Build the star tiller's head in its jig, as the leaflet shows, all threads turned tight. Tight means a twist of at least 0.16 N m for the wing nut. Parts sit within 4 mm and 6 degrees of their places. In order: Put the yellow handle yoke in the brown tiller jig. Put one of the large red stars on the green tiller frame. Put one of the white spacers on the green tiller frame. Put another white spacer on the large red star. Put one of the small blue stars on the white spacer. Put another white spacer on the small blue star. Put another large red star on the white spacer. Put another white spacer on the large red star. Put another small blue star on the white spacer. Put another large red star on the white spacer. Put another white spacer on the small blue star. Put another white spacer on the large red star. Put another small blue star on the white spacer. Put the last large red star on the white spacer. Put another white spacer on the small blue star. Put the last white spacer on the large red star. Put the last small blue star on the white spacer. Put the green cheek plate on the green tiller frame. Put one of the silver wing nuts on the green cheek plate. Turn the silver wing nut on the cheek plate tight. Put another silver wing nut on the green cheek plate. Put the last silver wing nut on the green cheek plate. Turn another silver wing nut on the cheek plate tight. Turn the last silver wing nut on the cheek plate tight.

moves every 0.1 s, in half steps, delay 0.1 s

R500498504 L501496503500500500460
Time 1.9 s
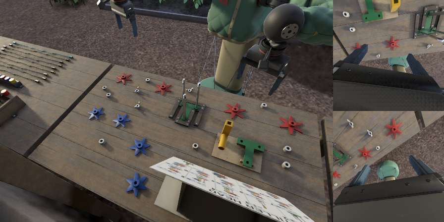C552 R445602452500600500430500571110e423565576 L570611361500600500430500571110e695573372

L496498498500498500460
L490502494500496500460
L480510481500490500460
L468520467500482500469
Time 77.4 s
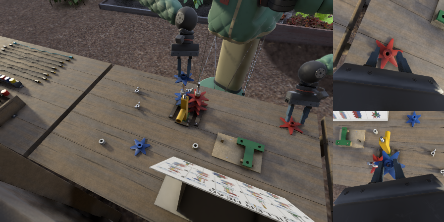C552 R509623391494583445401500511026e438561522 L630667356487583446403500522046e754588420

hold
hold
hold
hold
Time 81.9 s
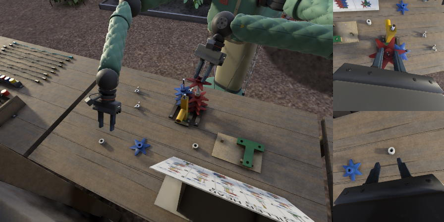C552 R420659347480583448407500536046e450592499 L525623385462583459426500568027e663576363

R473522465499504502500
R486526481
R496528494
R500522504
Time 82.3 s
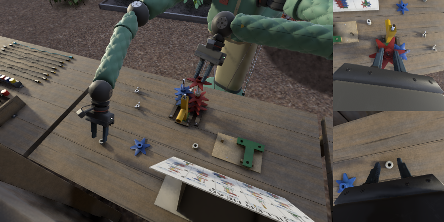C552 R414665340479583449408500538046e458598490 L525623385462583459426500568027e663576363

R503512503
R503504503
hold
hold
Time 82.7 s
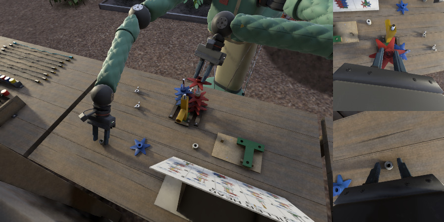C552 R415668340479583448408500538046e458599490 L525623385462583459426500568027e663576363

hold
R502496505500502500460 L499502502
R504498506500502500460 L500508500
R502498505500500500460 L500514500
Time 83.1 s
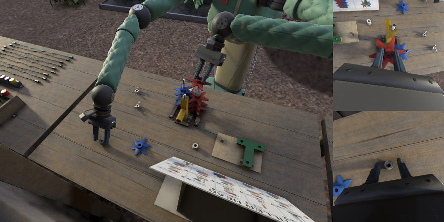C552 R415669340478583449408500539026e458599490 L525624385462583459426500568027e663576363

R502496505500498500474 L501520503
R502496505 L501532503
L499542502
R502486505 L498540504
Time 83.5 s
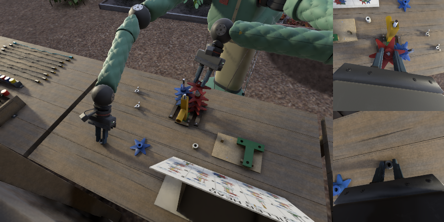C552 R415669340479583449408500538022e458599490 L525632384462583459426500568027e663580363

R506474507 L500534504e494514498
R522460515 L501522503
R541452526498496499500 L501512503500500500520
R564446539498492499500
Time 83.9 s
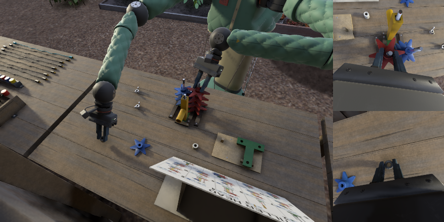C552 R419662342479583448407500537022e453594496 L525638384462583459426500568026e663582363

R581452546500492500500 L498500504
R586454548500492500500
R587458546501490498500 L501496503
R589458547501490498500 L501488503
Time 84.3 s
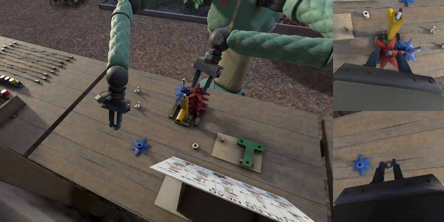C552 R437653352482582446405500531022e444585508 L525638385462583459426500568046e663582363

R591456548501490498500 L504478506
R590456550501490498500 L514468519
R588456549501492498500e491474516 L527464530
R588456549500492500500e494470515 L531468530
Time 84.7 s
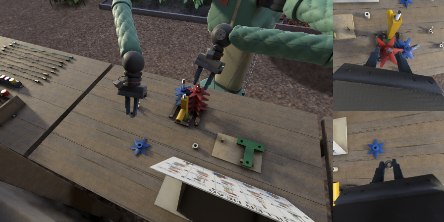C552 R456644362486583445403500525022e439577516 L528632388462583459426500568046e665580363

R588456549500490500500 L532476517
R590460550503490499500 L532490489
R589456547503490499500 L532502459501498498500
R589458547500490500500 L532514433
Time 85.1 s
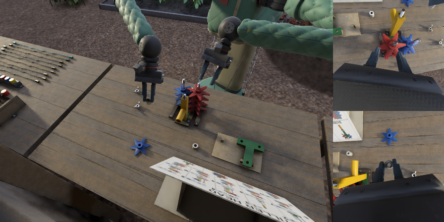C552 R475635373489583445402500518022e437569520 L535630386462583459426500567046e674580365

R588456549500490500500 L530522417500498500500e553516513
R588458549501492498500 L524528408500496500500e547514511
R582460547501492498500 L516530409498496499500e527512507
R575464544500492500500 L501536408498496499500
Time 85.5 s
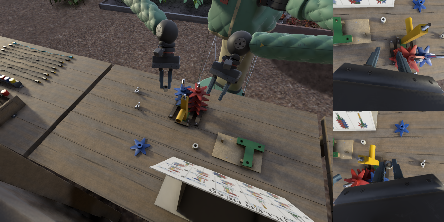C552 R494627383493583444401500512022e437563523 L540637366463583458425500566046e684582368

R565468537500492500500 L484540413
R551472529 L466544419500496500500
R541482526501496498500e506490490 L455550425
R533492520500496500500 L443548433497496501500
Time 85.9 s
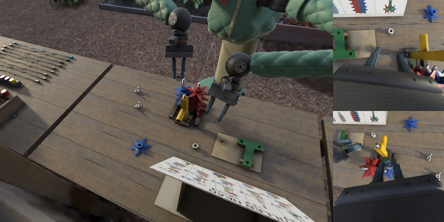C552 R506622389495583444400500508022e438559524 L534647347465583458423500564046e679586366

R525496517500496500500 L440548441
R515504511 L444544451499498502500e431516485
R508506507 L452538459500498500500
R504504506 L463530470
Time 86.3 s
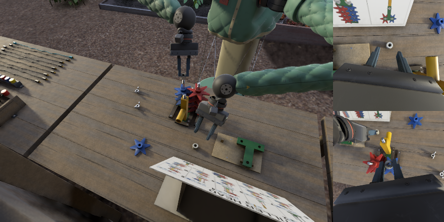C552 R509623391496583444400500506022e438559523 L523658335465583456422500562046e666589363

L472532478
L483532489499498502500
L493530497
L499524502
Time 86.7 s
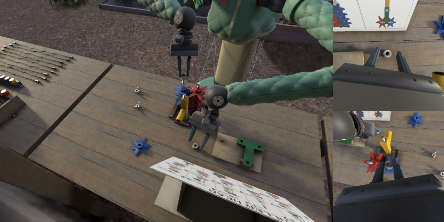C552 R510623391496583444400500506022e438559523 L518666331465583456421500562046e661593362

L501514503
hold
hold
hold
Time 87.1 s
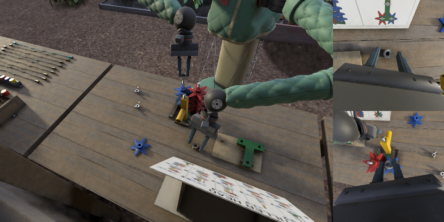C552 R509623391496583444400500506022e438559523 L518668331465583456421500562046e661594362

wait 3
R500502504
R502508505 L498498504500500500460
R502516505 L499500502498500499460
R500522504 L501500503498500499460
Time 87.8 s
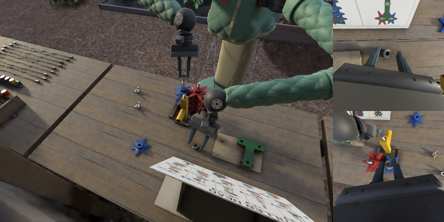C552 R510625392496583444400500506022e438561523 L518668331465583456421500562030e661594362

R499532502 L501498503500500500470
R501540503 L501498503
R501540503
R501536503e501524487 L501496503
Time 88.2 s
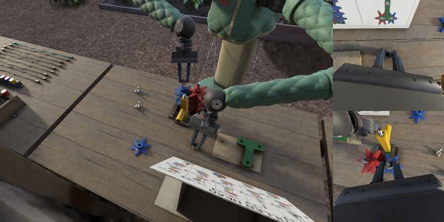C552 R510634392496583444400500506022e437566522 L518669331465583456421500562022e661594362

R499524502 L501488503
R501510503500500500524 L500472504
R500504504 L500450515
Re503510493 L502428527500502500500e498476499
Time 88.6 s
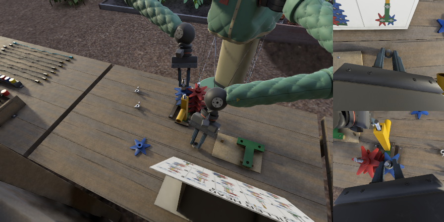C552 R510638391497583444400500506045e437567521 L519663332465583456421500562022e662592362

L505414541500504500500e504468500
L507408552500504500500e504474500
R500486504 L508410566501504498500e502474501
R501478509 L508416575501504498500e500476500
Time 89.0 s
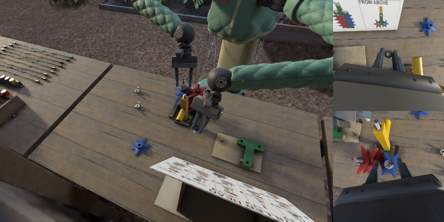C552 R510637392497583444400500506046e437566522 L520645343464583457423500564022e665585363

R503468525 L510426582500504500500e502476501
R502464542 L510434591500506500500
R496468546 L510442597
R485472533 L511446595500504500500
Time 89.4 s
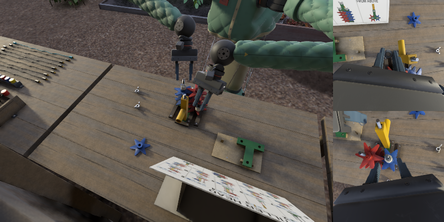C552 R509631398496583444400500506046e435563528 L522631361463583458425500566022e667579363

R466490510 L510456591500504500500
R443504485 L509464577e484484498
R426514465 L507472563501502498500
R414518456 L505480552500504500500
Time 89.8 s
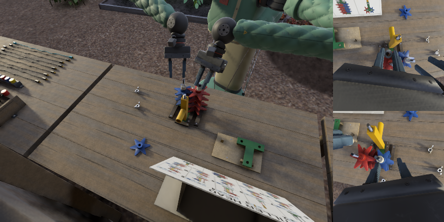C552 R498631396497583444400500506046e433564532 L524623378462583459427500568022e665575363

R411520453 L505488541
R411520448499504502500 L505492530
R418520441499506502500e509528467 L502500520
R426524433498510499500e517526453 L502508512
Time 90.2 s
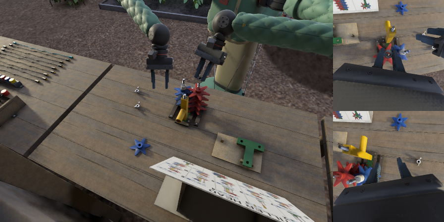C552 R479636384495583445400500508046e433569529 L525622385461583459427500569022e664575363

R432526423498516499500
R443528416499520502500
R456526411499524502500
R467528407499528502500
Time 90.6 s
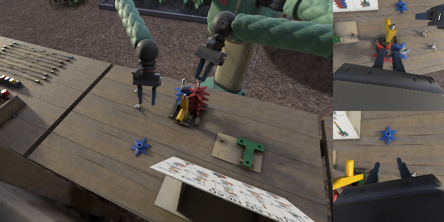C552 R466643365488583446402500522046e439574516 L525623385461583459427500569022e664576363

R474528405497530501500
R478528405497532501500
R481528414500530500500
R485524425500524500500
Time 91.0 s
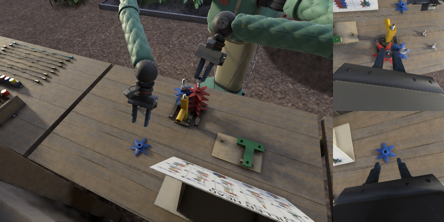C552 R460650344476583450410500543046e453580496 L525623385461583459427500569022e664576363

R489526443497520501500
R493528458497516501500
R496532477499510502500
R499542491
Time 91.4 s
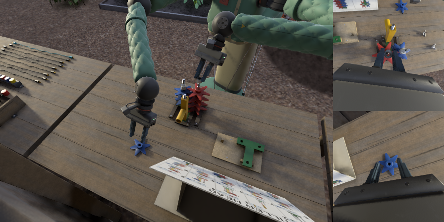C552 R458657334471583453415500553046e462586485 L525623385461583459427500569022e663576363

R500546500
R501540503
R503530503
R503516503
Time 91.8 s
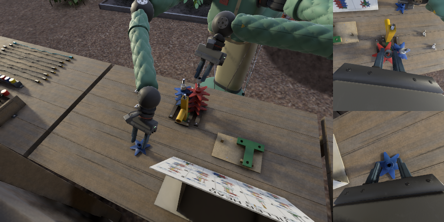C552 R458667334470583453415500553046e464591484 L525623385461583459427500569022e664576363

R501504503
hold
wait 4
R501494503
hold
